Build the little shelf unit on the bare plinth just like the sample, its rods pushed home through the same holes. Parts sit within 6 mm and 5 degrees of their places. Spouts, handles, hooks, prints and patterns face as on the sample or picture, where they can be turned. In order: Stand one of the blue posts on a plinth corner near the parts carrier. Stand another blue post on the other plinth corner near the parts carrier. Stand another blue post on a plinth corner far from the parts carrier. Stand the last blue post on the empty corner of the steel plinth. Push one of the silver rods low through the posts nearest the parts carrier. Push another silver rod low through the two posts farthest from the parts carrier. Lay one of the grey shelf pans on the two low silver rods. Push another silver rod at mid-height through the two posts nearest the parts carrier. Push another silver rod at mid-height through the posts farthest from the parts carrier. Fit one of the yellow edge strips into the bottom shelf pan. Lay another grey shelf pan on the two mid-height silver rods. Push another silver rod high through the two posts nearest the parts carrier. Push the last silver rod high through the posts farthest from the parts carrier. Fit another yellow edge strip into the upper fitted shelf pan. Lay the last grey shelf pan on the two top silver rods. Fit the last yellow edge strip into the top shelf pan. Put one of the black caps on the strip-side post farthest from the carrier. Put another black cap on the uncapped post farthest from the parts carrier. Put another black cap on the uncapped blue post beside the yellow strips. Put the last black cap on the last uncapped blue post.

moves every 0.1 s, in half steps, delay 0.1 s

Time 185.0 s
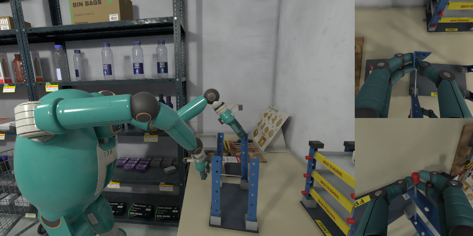C512 R531616471527580553515442580005t500491644i512517646m488510646e475521398 L574570466559580487478501403000t500506644i512494645m488494646e475558486

Re500508492
hold
hold
hold
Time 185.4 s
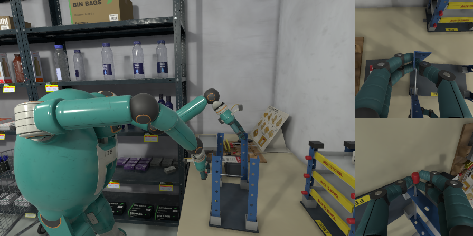C512 R531616471527580553515442580005t500491644i512517646m488510646e475522397 L574570466559580487478501403000t500506644i512494645m488494646e475558486

R522498495500502496500
R530498493500502494500
R534498491500502494500
R534498491
R536496491500502496500
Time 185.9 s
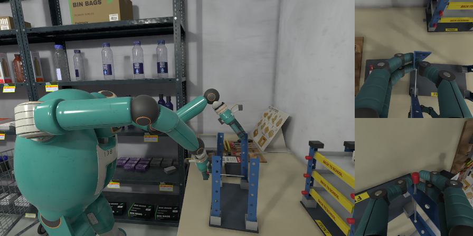C512 R535616470529580553514442580005t500491644i512517646m488510646e475525397 L574570466559580487478501403000t500506644i512494645m488494646e475558486

R534496491
hold
hold
hold
